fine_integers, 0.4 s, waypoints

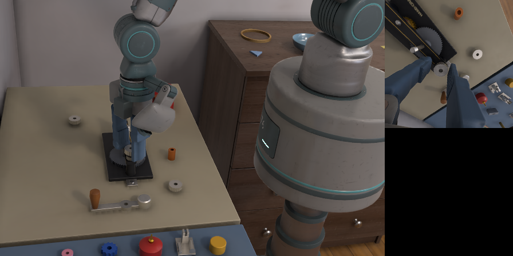R 489 164 72, -4 5 -100, -64 77 6, 38. Base. Camera 523 991 652, -15 -84 -52, -99 11 10
48877,16363,7217,10659,-29339,-953,3833,0,0,0

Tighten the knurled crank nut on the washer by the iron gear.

48295,15022,7178,22237,-21469,-736,3832,-4,-1,0
